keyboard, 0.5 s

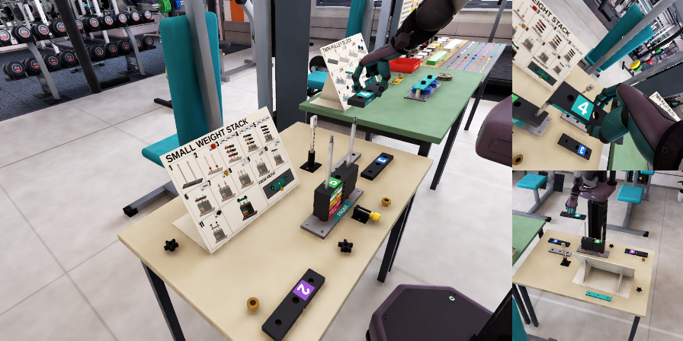R 313 296 833, 4 100 9, -76 -3 65, 39, tips 14 19 124, 24 73 125, 7 74 125, -10 43 56, -22 42 51. Base. Camera 640, -3 56 83, 100 5 0

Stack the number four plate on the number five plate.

> a3 s4 x15 thumb 1 0 0 B -24 118 0.2
